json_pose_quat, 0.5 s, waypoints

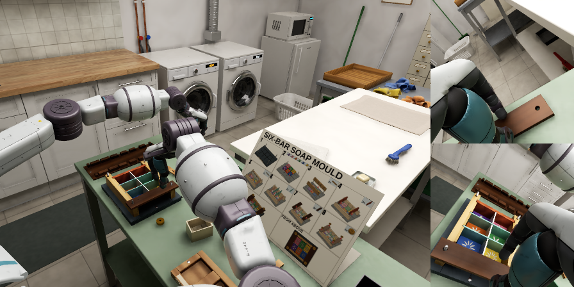R 645 -99 134, 0 0 -100, 37 93 0, 14, tips 22 34 153, 23 83 155, 9 54 93. L 1103 88 27, 0 0 -100, -97 23 0, 5, tips 21 -40 153, 23 -78 155, 9 -54 93. Base. Camera 116 -647 728, 72 46 -52, 56 -83 4
{"right": {"position": [0.645, -0.099, 0.134], "rotation": [0.001, 0.187, 0.982, 0.000], "gripper": 0.014, "thumb": [0.022, 0.034, 0.153], "index": [0.023, 0.083, 0.155], "middle": [0.009, 0.054, 0.093]}, "left": {"position": [1.103, 0.088, 0.027], "rotation": [0.001, 0.620, -0.784, 0.001], "gripper": 0.005, "thumb": [0.021, -0.040, 0.153], "index": [0.023, -0.078, 0.155], "middle": [0.009, -0.054, 0.093]}, "base": [0.000, 0.000, 0.000]}

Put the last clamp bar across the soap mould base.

{"right": {"thumb": [0.022, 0.033, 0.153]}, "left": {"position": [1.096, 0.089, 0.047], "rotation": [0.001, 0.620, -0.785, 0.001], "gripper": 0.000, "thumb": [0.022, -0.051, 0.150], "index": [0.025, -0.067, 0.152], "middle": [0.009, -0.054, 0.086]}}
